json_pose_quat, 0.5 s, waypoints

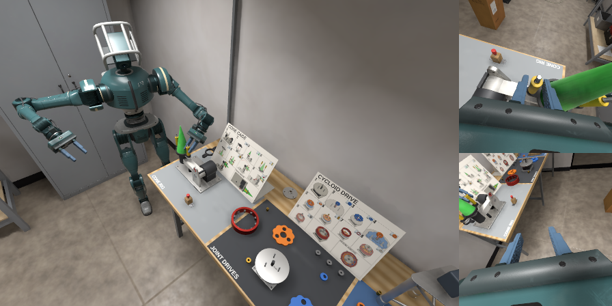R 434 -353 299, 67 46 -58, 56 -83 0, 53. L 535 166 197, 20 -73 -65, -97 -25 -1, 29. Base. Camera 1490 -184 1088, -61 41 -67, 52 85 5
{"right": {"position": [0.434, -0.353, 0.299], "rotation": [0.135, -0.849, -0.263, -0.439], "gripper": 0.053}, "left": {"position": [0.535, 0.166, 0.197], "rotation": [0.251, 0.718, -0.557, 0.334], "gripper": 0.029}, "base": [0.000, 0.000, 0.000]}

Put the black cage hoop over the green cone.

{"left": {"position": [0.519, 0.207, 0.225], "rotation": [0.239, 0.740, -0.532, 0.335], "gripper": 0.033}}
